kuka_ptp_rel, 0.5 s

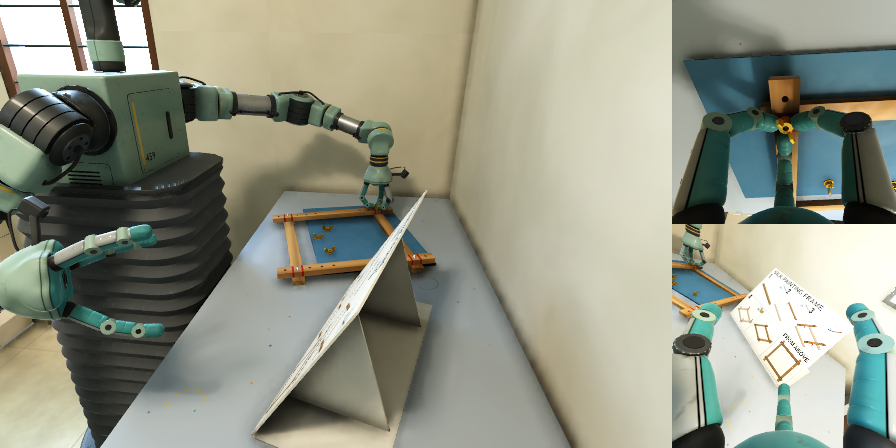R joints -36 27 64 132 -82 71 -155, 295 -396 244, 86 50 -7, 50 -86 -4, 142, tips 0 -82 147, 71 41 147, -71 41 147. L joints 84 42 -103 57 -109 86 -56, 603 394 39, 2 -1 -100, 69 -72 2, 15, tips 0 18 133, 12 -7 132, -13 -6 133. Torso joints 382. Base. Camera 583 -795 500, -9 91 -41, 99 11 1

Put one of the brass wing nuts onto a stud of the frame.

L: PTP_REL {A1 1.58, A2 -1.37, A3 -4.13, A4 -2.06, A5 3.64, A6 -1.02, A7 -62.51}
L: GRIP(0.0)
L: SET_thumb({thumb_x 0.0, thumb_y -0.9, thumb_z -1.1})
L: SET_index({index_x 1.4, index_y 1.0, index_z 0.4})
